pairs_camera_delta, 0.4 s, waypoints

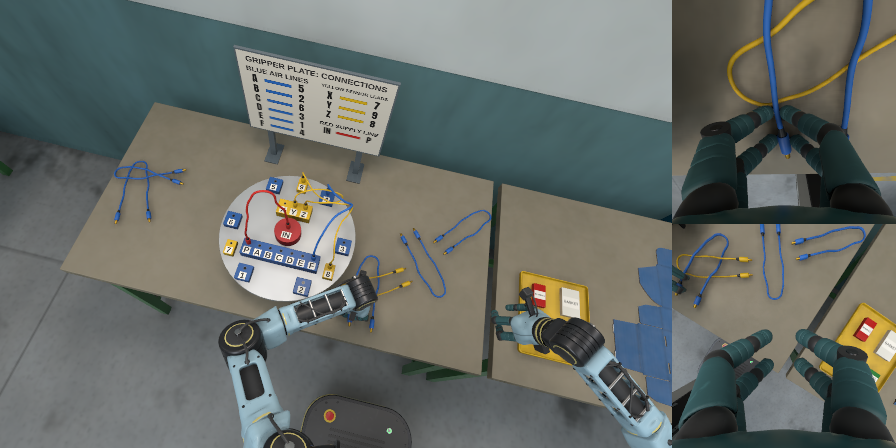R 411 228 923, -16 4 99, 94 -30 17, 23, tips 19 -19 131, 19 20 131, -19 20 131, -19 -20 131. L 47 259 1146, -7 40 91, 96 27 -4, 6, tips 19 3 131, 19 -19 130, -19 -15 131, -19 15 131. Base. Camera 1939, 7 -41 -91

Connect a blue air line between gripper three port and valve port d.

R: position x=+0 y=-2 z=+1 rotation rx=-0.1 ry=+0.0 rz=+0.0 thumb thumb_x=+0 thumb_y=+0 thumb_z=+0 index index_x=+0 index_y=+0 index_z=+0 middle middle_x=+0 middle_y=+0 middle_z=+0 ring ring_x=+0 ring_y=+0 ring_z=+0 | L: position x=-2 y=+3 z=+6 rotation rx=-0.6 ry=+0.3 rz=+0.5 grip=-6 thumb thumb_x=+0 thumb_y=-21 thumb_z=-14 index index_x=+0 index_y=+33 index_z=-17 middle middle_x=+0 middle_y=+34 middle_z=-20 ring ring_x=+0 ring_y=-34 ring_z=-19 | base forward=+0 left=+0 turn_left=+0.0
